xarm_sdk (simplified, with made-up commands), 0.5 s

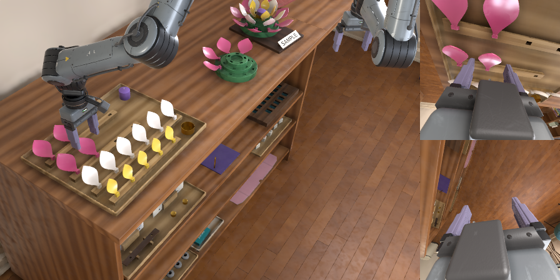R 273 -296 176, 0 0 -100, 0 -100 0, 94. L -4 589 72, -6 -7 -100, 77 -64 0, 67. Base. Camera -1084 437 1071, 71 -14 -69, -14 -99 6
right.set_servo_cartesian([273.3, -296.4, 175.8, -180.0, 0.0, 0.0])
right.set_gripper_position(850)
left.set_servo_cartesian([-4.3, 589.4, 72.1, 179.8, 5.3, 50.0])
left.set_gripper_position(608)
base.move(0.0, 0.0, 0.0)

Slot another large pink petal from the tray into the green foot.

left.set_servo_cartesian([-5.0, 589.7, 45.7, 179.9, 5.3, 49.5])
base.move(-0.1, 0.0, 0.0)
